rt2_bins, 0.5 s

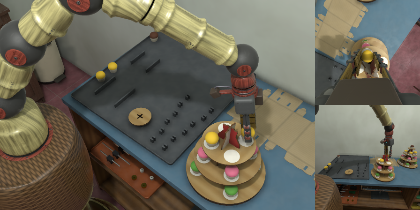R 497 -540 1020, 9 -15 -99, -84 -54 1, 40. Base. Camera -144 -846 1899, 45 50 -74, 68 -73 -7

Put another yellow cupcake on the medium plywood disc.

0 128 128 125 128 128 128 179 128 128 128
